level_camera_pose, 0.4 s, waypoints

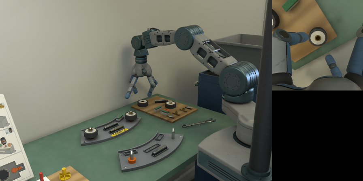R 14 502 1381, 0 100 0, -79 0 61, 66, tips 0 -42 157, 124 0 138, 0 43 158, -124 0 138. Camera 582, -1 34 94, 100 4 0
R503626595500600500421500561066t500500500i500500500m500500500r500500500

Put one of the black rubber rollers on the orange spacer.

R503637592500600501421500561066
